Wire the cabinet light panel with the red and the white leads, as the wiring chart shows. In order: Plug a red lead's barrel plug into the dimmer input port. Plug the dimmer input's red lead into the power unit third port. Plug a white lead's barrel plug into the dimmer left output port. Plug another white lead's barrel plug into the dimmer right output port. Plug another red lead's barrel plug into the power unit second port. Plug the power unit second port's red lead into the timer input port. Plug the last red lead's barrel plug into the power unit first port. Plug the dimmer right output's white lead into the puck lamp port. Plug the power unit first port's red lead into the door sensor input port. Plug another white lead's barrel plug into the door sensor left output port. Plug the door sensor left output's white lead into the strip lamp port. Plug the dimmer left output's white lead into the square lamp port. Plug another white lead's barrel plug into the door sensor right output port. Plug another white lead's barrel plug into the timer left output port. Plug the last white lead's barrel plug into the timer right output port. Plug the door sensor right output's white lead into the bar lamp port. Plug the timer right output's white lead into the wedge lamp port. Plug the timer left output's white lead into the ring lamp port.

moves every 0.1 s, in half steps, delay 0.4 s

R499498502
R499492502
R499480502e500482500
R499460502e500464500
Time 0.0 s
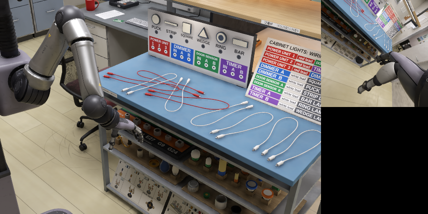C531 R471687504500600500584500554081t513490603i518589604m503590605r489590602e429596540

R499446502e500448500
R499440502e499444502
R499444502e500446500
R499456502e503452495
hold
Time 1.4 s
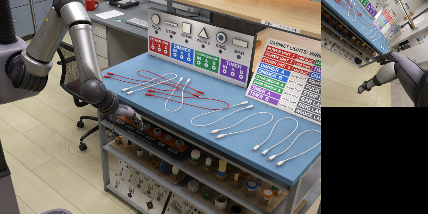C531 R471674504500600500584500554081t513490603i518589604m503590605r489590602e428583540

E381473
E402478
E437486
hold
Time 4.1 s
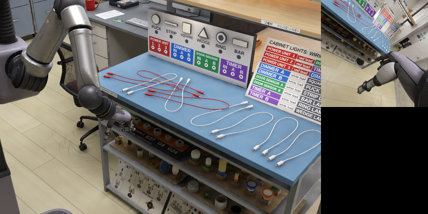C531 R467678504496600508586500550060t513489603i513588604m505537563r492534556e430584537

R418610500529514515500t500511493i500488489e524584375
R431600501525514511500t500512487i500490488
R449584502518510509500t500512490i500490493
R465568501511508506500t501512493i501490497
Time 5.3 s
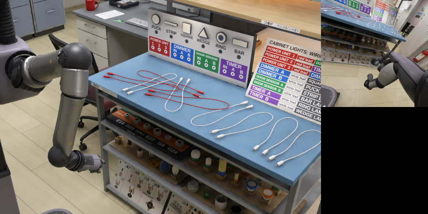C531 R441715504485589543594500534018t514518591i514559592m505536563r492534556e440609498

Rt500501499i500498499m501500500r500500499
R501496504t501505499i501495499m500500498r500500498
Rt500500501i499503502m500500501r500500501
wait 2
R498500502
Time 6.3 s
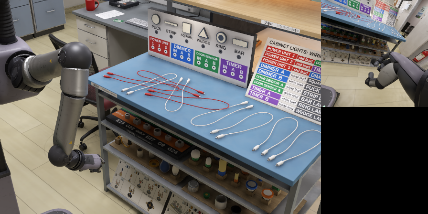C531 R441715504485589543594500534013t514522590i514557592m505536563r492534556e440608498

B516512527
B522516536
B528520545
B532524554
B536528561
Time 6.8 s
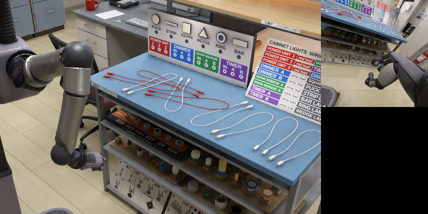C531 R442715508484589542593500536013t514521590i514557592m505536563r492534556e442609502

B540530567
B543533573
B545535578
B547537581
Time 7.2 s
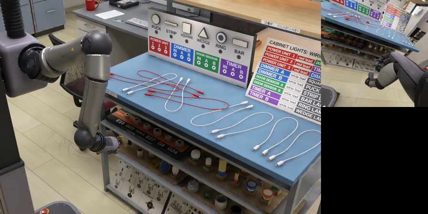C531 R453715533479589540588500548013t514521590i514557592m505536563r492534556e453609527

B548538583
B549539583
B549538583
B548537582
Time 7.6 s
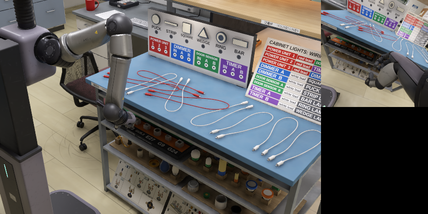C531 R463715575471589534576500565013t514521590i514557592m505536563r492534556e464609569

B546536579
B543535575
B541532570
B538529565
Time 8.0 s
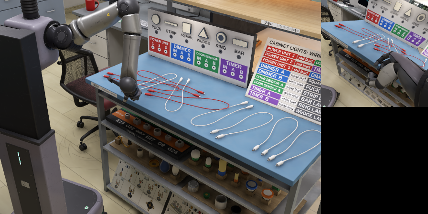C531 R463715627463589526558500581013t514521590i514557592m505536563r492534556e466609621

B534526558
B529522550
B524518541
B519514532
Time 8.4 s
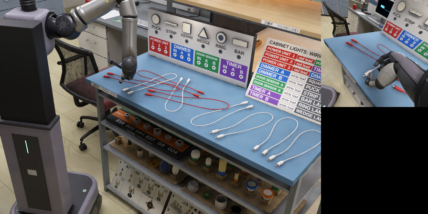C531 R453715672458589517539500592013t514521590i514557592m505536563r492534556e457609666

B514509522
B508505512
hold
hold
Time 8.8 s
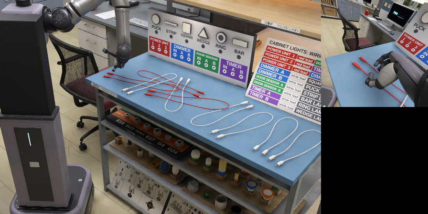C531 R440715701456589511524500597013t514521590i514557592m505536563r492534556e445609696

hold
hold
hold
hold
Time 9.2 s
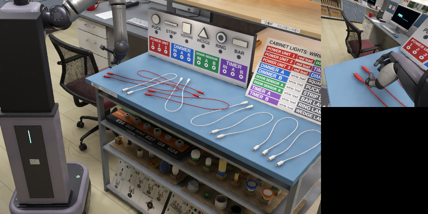C531 R435715709456589509520500598013t514521590i514557592m505536563r492534556e440609704

hold
hold
hold
hold
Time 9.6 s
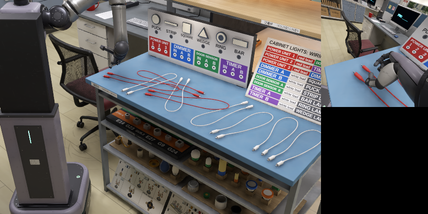C531 R436715708456589509520500598013t514521590i514557592m505536563r492534556e441609704

R500482506
R501462513
R502440526
R504428537
R507428543
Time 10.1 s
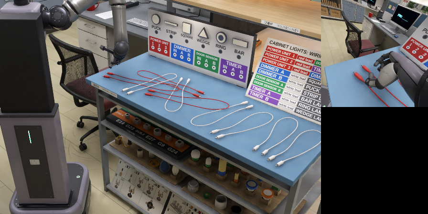C531 R436715708456589509520500598013t514521590i514557592m505536563r492534556e441609704

R505436541
R504452531
R502466523
R501480513
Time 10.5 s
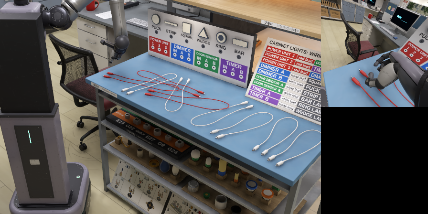C531 R436707711456589509520500598013t514521590i514557592m505536563r492534556e435602707

R500490508e496492496
hold
hold
hold
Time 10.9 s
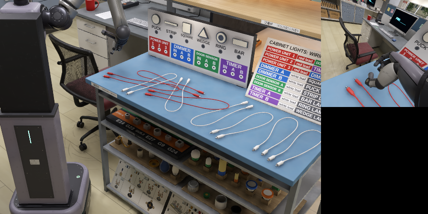C531 R437699717456589509520500598013t514521590i514557592m505536563r492534556e427596710

hold
R496514487
R495530474
R495550459
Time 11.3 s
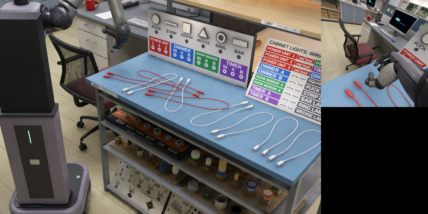C531 R438697718456589509520500598013t514521590i514557592m505536563r492534556e426595710

R495564453500502500500
R494574452
R493578454
R494574464
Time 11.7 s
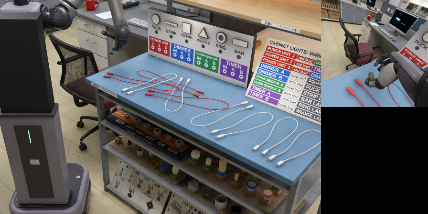C531 R437700716456589509520500598013t514521590i514557592m505536563r492534556e428596709

R495564474
R496548487
R496532493e518526481
hold
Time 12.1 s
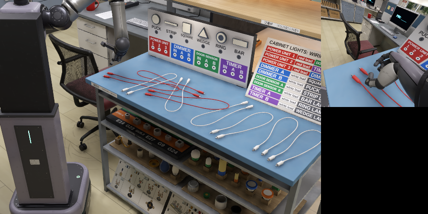C531 R437712708456589510521500598013t514521590i514557592m505536563r492534556e438606705

R497506500
hold
hold
R486510505500494500500
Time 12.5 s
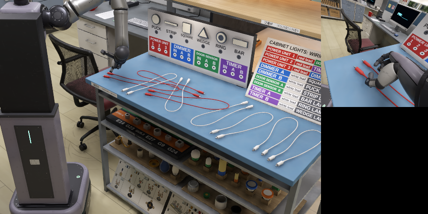C531 R436720705456589510521500598013t514521590i514557592m505536563r492534556e444613702

R473520506500490500500
R463536507500486500500
R461546508500484500500
R469550507
R477546505
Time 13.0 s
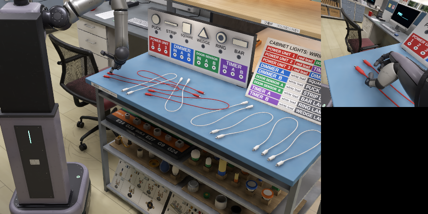C531 R436721705456589509520500598013t514521590i514557592m505536563r492534556e444614701

R486534502
R493522501t501504500i501495500
R496510501t501505500
Ri501495500
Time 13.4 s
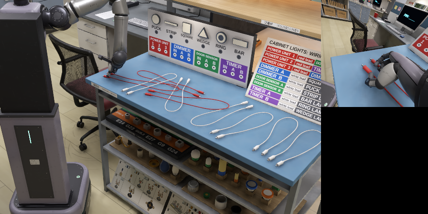C531 R430728707455589506512500599013t514521590i514557592m505536563r492534556e447619699

Ri500495500
R499502501i500495500
Rt499502500i500495500
Rt500501499i501497499
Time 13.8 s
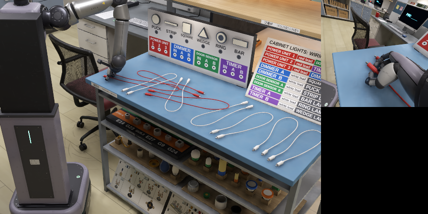C531 R429732707455589506512500599009t515524590i515554592m505536563r492534556e449623697

Rt500510495i502491494m500500498r500500498
Rt502517490i504484488m500500497
Rt502519489i504483487r500500497
R499498501t502518491i503483490m500500497
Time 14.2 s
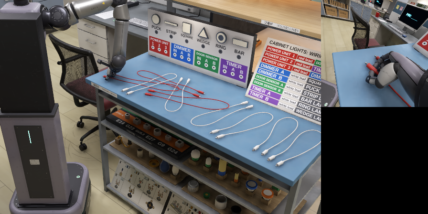C531 R429732707455589506512500599004t515526590i515549592m505536563r492534556e449623697

R496490504t502513495i503487494m500500497r500500498
R494478508t501508497i501491496r500500498
R495460515500504500500m500500497r500500498
R499446523500512500500r500500498
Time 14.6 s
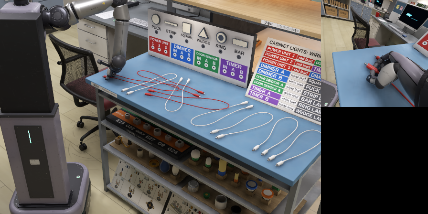C531 R429733707455589506512500599001t515528588i516547590m505536560r492534554e449624697

R511442530501528499500m500500497r500500498
R522444536503546500500e474454522
R537452537504562499500m500500498r500501498e477460519
R548458540504570499500e476468524
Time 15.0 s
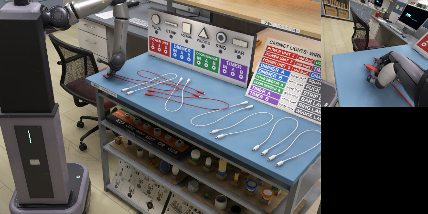C531 R428730708455589506512500599001t514528589i515547592m506536557r492534551e448621699

R558466542504576496500e479472519
R563472542504578496500m500501499r500501499e481476512
R569478540504580496500t502510496i502490494e481480520
R572484540504580496500t502512495i502488492e482484516
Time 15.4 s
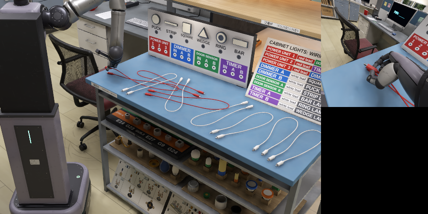C531 R432721713457589516533499594001t514528589i515547592m506536554r492534549e443613702

R578488540503580494500t503514494i503487491r500501499e484484515
R580490540503580494500t503516492i502485489
R585492539503578494500t503517490i502483487
R590496539502578493500t503519489i504482486
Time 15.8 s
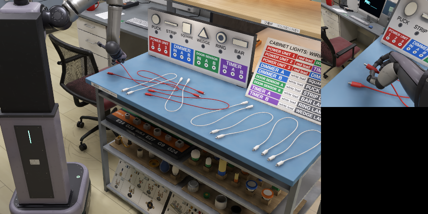C531 R442716721470589534570496572002t514528589i516547592m506537553r492536548e440608705

R596498540500580494500
R600502538500580494500
R605504537500580494500t504519489
R610506537499580493500
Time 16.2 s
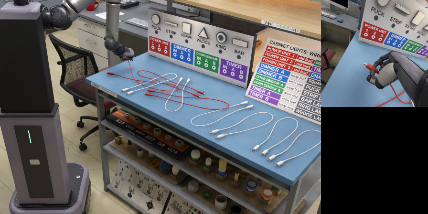C531 R456715728490589545594493534001t515529589i516547591m506537553r492537547e437606707

R620508536497580494500
R629510534497578494500
R626512531499568496500e474574581
R619512526500554497500
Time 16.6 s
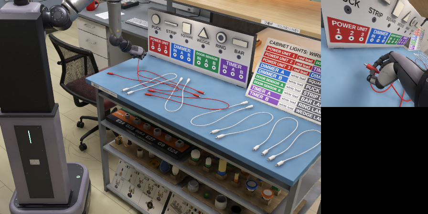C531 R474715734513589544599490491001t515529589i516547591m506537553r492537547e435607712

R601510519501534499500
R583508511
R558504501
R537502499
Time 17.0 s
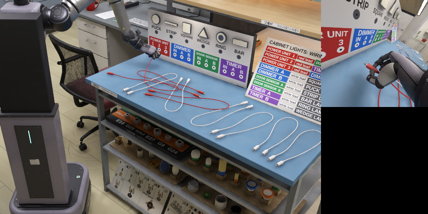C531 R495717739533589532585486450001t515529589i516547591m506537553r492537547e431615725

R518500499t502515492i503485489
Rt502510495i502489493m500501499r500500499
R501498499t502507497i502492495
hold
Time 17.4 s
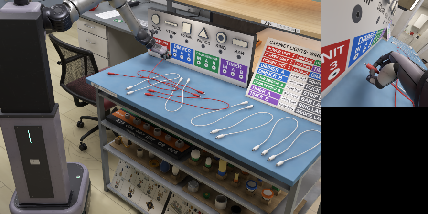C531 R510719741538588527577486438001t515529589i516547591m506537553r492537547e432625728

Ri501491494
hold
hold
hold
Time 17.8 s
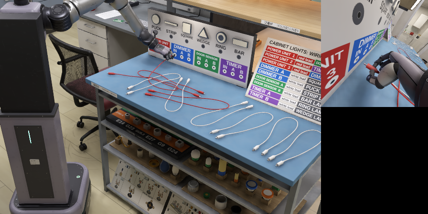C531 R513719741538588527577486437002t516528590i517547591m506538552r492537546e433626728

Rt503509496i495491493m500499501r500500501
hold
hold
R497498497
